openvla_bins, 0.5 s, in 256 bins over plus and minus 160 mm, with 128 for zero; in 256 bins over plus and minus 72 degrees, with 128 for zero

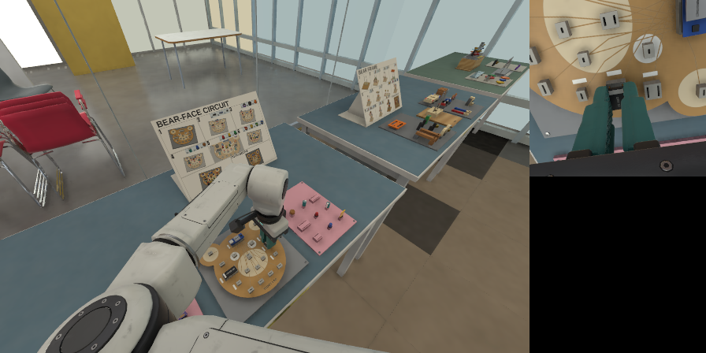R 11 183 598, 0 74 67, -63 -52 58, 14. Base. Camera 584, 0 -74 -67

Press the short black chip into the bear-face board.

128 124 125 128 128 128 0 128 128 128
